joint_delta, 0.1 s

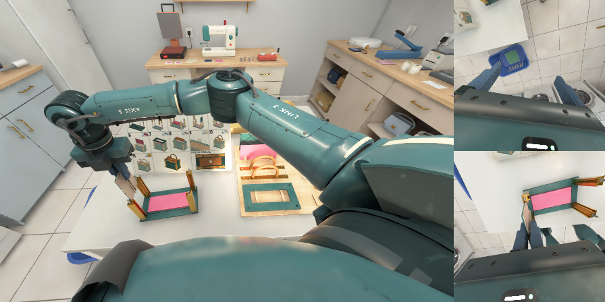R joints 90 -3 -93 67 -89 87 90, 480 84 201, 0 0 -100, -34 -94 0, 7. L joints 131 55 -113 79 -69 105 -120, 475 377 426, 0 0 -100, -61 79 0, 110. Torso joints 471. Base. Head -29 46. Camera 100 -39 580, 61 -34 -72, -49 -87 0

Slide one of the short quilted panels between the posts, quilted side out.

R497500498500498497500493 E501500
